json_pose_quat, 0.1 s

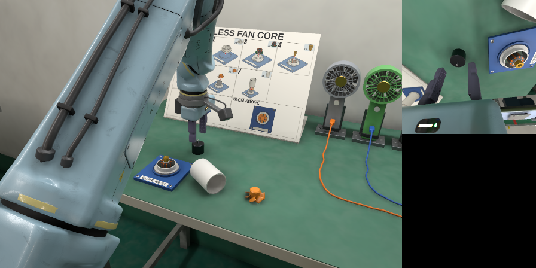R 637 129 57, 0 1 -100, -100 1 0, 45. Camera 23 -191 421, 80 39 -46, 44 -90 0
{"arm": {"position": [0.637, 0.129, 0.057], "rotation": [0.003, -0.704, 0.710, 0.002], "gripper": 0.045}}

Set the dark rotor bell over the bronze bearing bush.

{"arm": {"position": [0.637, 0.129, 0.053]}}
